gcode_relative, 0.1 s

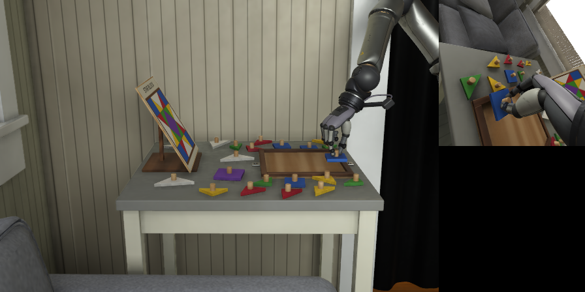R 383 73 64, 0 0 -100, 74 68 0, 2, tips 13 27 104, 13 48 105, 6 37 54, -9 35 48. Base. Camera 342 1275 406, 27 -93 -27, -96 -27 -2

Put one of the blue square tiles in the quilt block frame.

G91 G1 X0.4 Y-1.8 Z-5.6 A0.0 B0.1 C0.3 S0.0
